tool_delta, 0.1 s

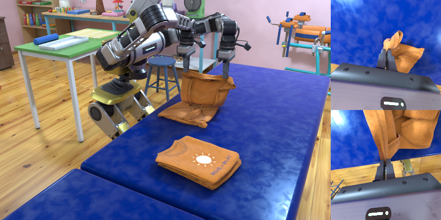R 95 448 1390, -1 100 0, -44 0 -90, 5. L 266 450 1305, 0 100 0, -44 0 -90, 4. Base. Camera 615, -1 43 90, 100 1 0

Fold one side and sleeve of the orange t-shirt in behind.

R502480511500500500501 L501480511500500500501 B500500500
